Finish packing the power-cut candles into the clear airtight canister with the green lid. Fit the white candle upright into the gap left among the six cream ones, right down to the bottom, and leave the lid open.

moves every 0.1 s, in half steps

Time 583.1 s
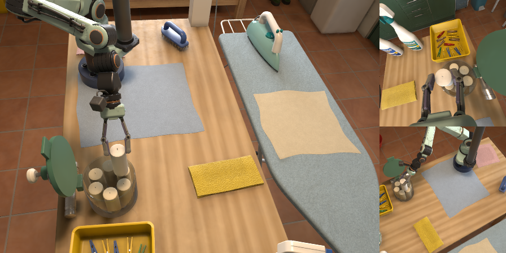C554 R471658345513575435402501481037e414608411

R454524482
R478536490
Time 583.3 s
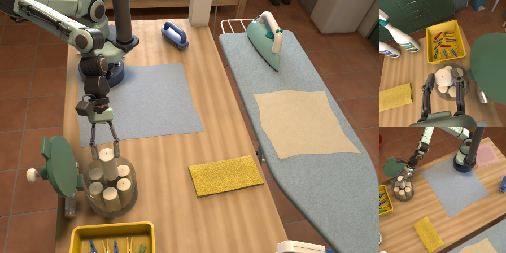C554 R466660343514574435402502481037e410609412

R492544497
R498548499
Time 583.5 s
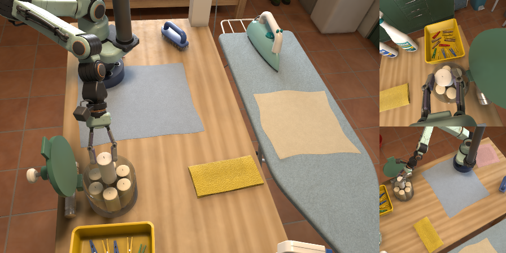C554 R465664342514574434402502481037e409611411

R500552500
R502558501
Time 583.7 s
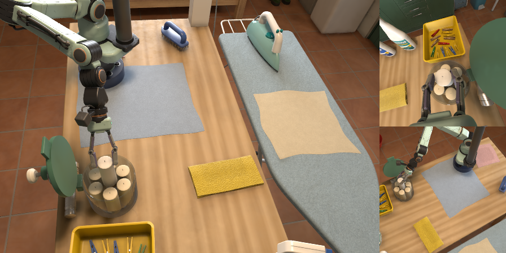C554 R465669342514574434402501481037e408613410

R502570501e496544481
R500578500
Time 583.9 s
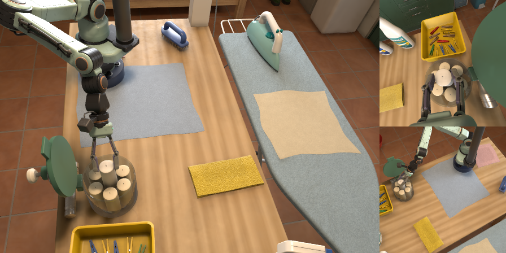C554 R465674343514574434402501481037e408616408

R500574500
R499562502
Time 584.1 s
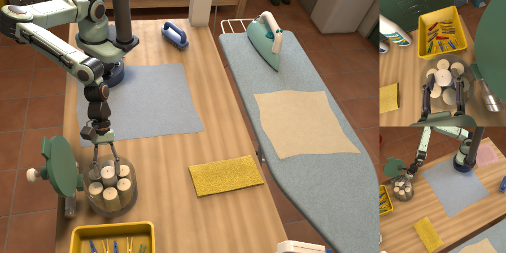C554 R465682342514574434402502481037e408621406

R501546503
R502534501
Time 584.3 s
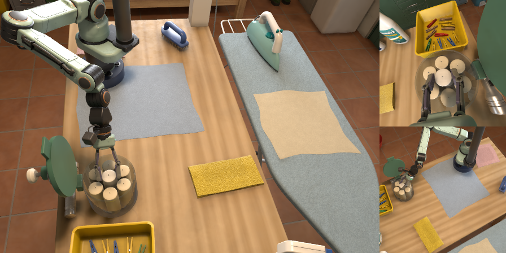C554 R465686343514574435402502481037e408623405

R500520500
hold
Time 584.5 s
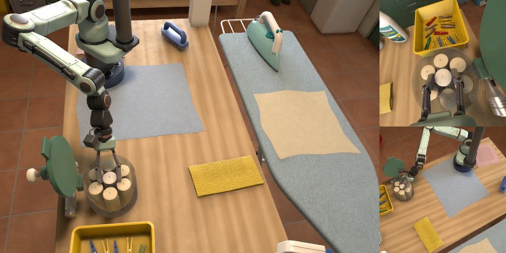C554 R465689343514574435402502481037e408625405

hold
R500500500500500500513
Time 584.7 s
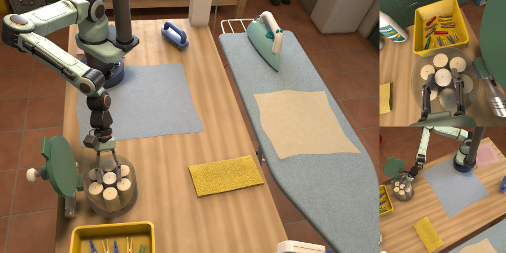C554 R465689343514574435402502481037e408625405

hold
hold
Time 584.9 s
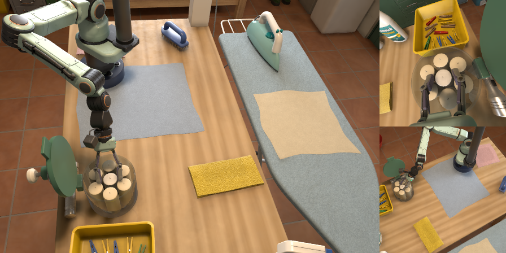C554 R465689343514574435402502481049e408625405

hold
R500496500
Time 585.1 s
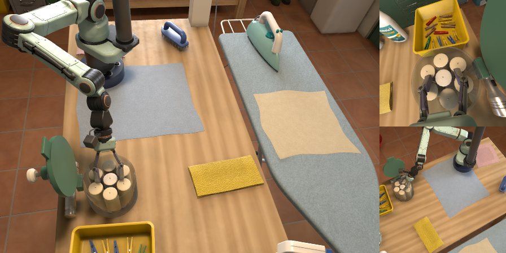C554 R465689343514574435402502481050e408625405

R500480500
R501458503500500500540
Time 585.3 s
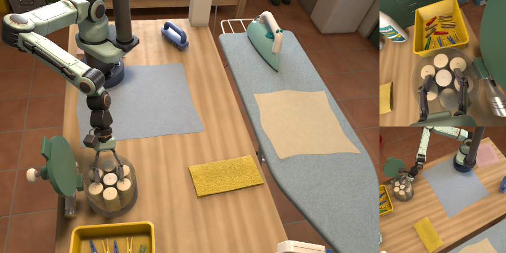C554 R465688343514574434402502481050e408624405

R504430517500500500540
R508414531500500500540e498444525
